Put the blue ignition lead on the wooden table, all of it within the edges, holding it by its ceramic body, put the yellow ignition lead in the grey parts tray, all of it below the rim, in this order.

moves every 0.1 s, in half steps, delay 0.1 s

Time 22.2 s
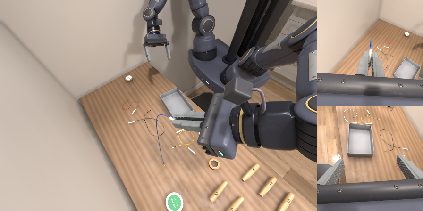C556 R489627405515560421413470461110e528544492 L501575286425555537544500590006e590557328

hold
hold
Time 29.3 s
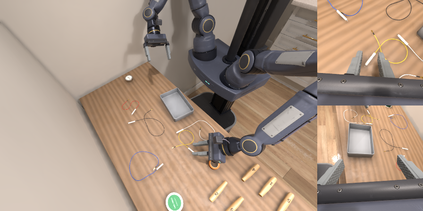C556 R490627405515560421413470461110e528544492 L523665296425564515520500598031e613570316

hold
hold
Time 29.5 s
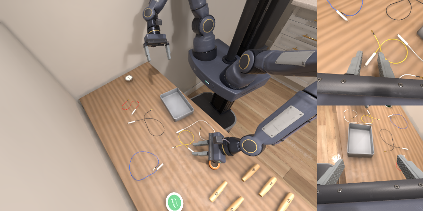C556 R490627405515560421413470461110e528544492 L523665296425564515520500598031e613570316

hold
hold
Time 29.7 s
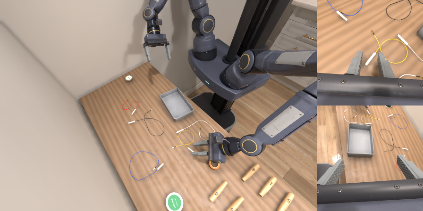C556 R490627405515560421413470461110e528544492 L523665296425564515520500598031e613570316

hold
hold
